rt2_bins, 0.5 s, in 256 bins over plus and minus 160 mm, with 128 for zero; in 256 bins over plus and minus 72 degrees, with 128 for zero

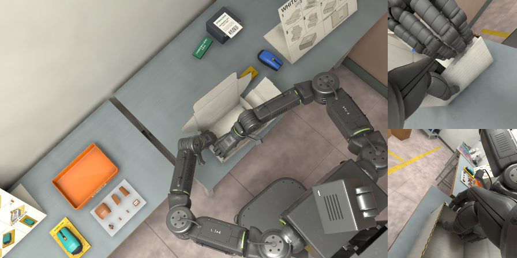R 432 88 94, 1 12 -99, 5 99 12, 33, tips 13 17 104, 17 62 105, 3 62 105, -11 63 102, -23 64 92. L 508 114 38, 6 6 -100, 7 100 7, 3, tips 13 -31 103, 14 -47 103, 3 -47 103, -10 -47 100, -23 -49 91. Base. Camera 213 311 1540, 25 -12 -96, -63 -77 -7

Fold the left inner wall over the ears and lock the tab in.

0 128 128 126 128 128 129 142 128 128 128 128 129 129 128 129 129 128 128 128 128 128 128 128 128 125 132 128 128 255 128 128 128 128 128 128 128 128 128 128 128 128 128 128 128 128 128 128
